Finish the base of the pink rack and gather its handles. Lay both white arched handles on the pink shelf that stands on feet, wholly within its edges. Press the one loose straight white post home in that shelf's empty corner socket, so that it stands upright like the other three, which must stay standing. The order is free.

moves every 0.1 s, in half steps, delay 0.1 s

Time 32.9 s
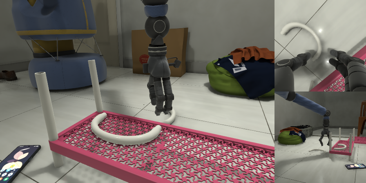C519 R517565393502600501525501403059t500459677i515540679m485540678e492430487

R503524506
hold
hold
R500496500
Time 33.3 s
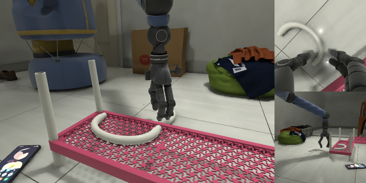C519 R518567394502600501525501403059t500459677i515540679m485540678e492432487

hold
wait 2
R496518499t500505500i500494500m500495500
R494540497e493528475
R494550497t500505500i500494500m500495500
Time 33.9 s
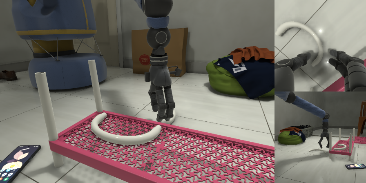C519 R517573393502600502525501403050t500463677i515535679m485536678e491435485

R496542497t500506500i500494500m500495500
R498532500t500506500i500494500m500495500
R500520500t500506500i500494500m500495500
Rt500506500i500494500m500495500
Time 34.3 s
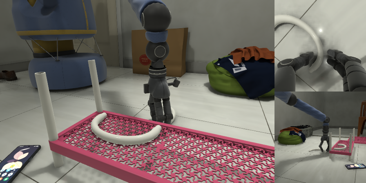C519 R517579393502600501525501403038t500470677i515528679m485531678e490440483

Rt500506500i500494500m500495501
R498500502t500506500i500494500
Rt500506500i500494500m500495500
Rt500505500i500494500m500494500
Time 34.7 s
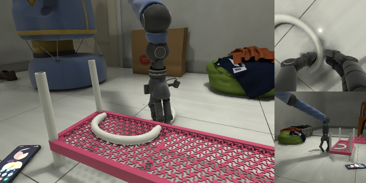C519 R517579393502600501525500403025t500477677i515522679m485528678e490440484

Rt500505500i500494500m500494500
Rt500505500i500494500m500494500
Rt500501500i500498500m500494500
Ri500499499m500494500
